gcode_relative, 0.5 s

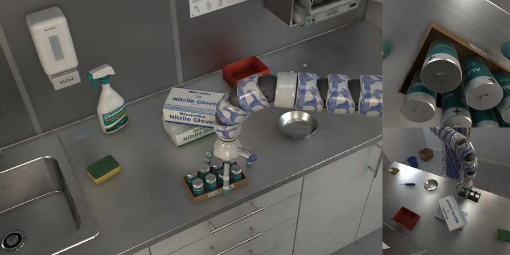R 673 421 29, 0 2 -100, 6 100 2, 138, tips 0 -77 147, 66 38 147, -67 39 147. Camera -220 913 1184, 67 -29 -68, -45 -89 -7

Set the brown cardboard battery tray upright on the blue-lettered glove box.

G91 G1 X-0.8 Y0.6 Z-5.3 A0.0 B0.0 C0.0 S138.1
